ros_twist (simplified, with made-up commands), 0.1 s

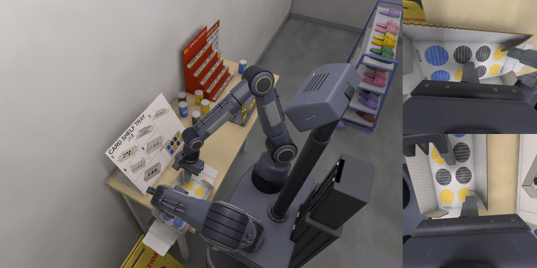R 358 84 861, 1 26 -96, 100 -5 0, 0. L 326 185 841, -2 -35 -94, -6 -94 35, 0. Base. Camera 36 517 1851, 31 -54 -79, -88 -48 -2

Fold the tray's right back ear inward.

right_twist: {linear: {x: -0.018, y: -0.027, z: 0.127}, angular: {x: 0.00, y: 0.00, z: 0.00}}
right_gripper: {position: 0.000}
left_twist: {linear: {x: 0.000, y: 0.000, z: 0.000}, angular: {x: 0.00, y: 0.00, z: 0.00}}
left_gripper: {position: 0.000}
cmd_vel: {linear: {x: 0.000, y: 0.000}, angular: {z: 0.00}}
